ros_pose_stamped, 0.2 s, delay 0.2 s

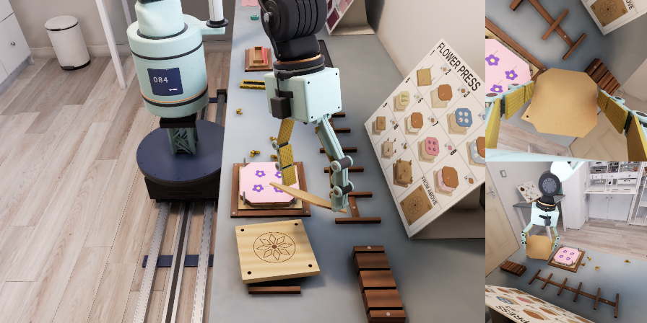R 931 470 124, 31 13 -94, 77 55 33, 139. Base. Camera 1473 363 674, -75 -4 -65, -2 100 -4
pose: {position: {x: 0.9313, y: 0.4699, z: 0.1242}, orientation: {x: 0.456, y: 0.873, z: 0.131, w: 0.110}}
gripper: {position: 0.1386}
base: {forward: 0.0000, left: 0.0000, turn_left: 0.000}

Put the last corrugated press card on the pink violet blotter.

pose: {position: {x: 0.8844, y: 0.4412, z: 0.1168}, orientation: {x: 0.547, y: 0.823, z: 0.153, w: -0.013}}
gripper: {position: 0.1289}
